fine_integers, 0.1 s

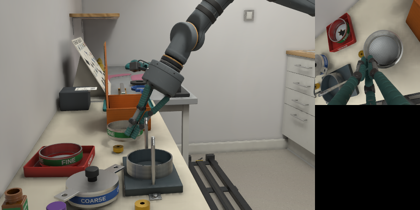R 630 -119 46, 54 13 -83, 24 -97 0, 6. Camera 663 745 325, -12 -97 -23, -99 12 -1
62977,-11869,4591,-29209,-3552,-8806,616

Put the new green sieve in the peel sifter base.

62829,-11445,9191,-29094,-4220,-8737,0
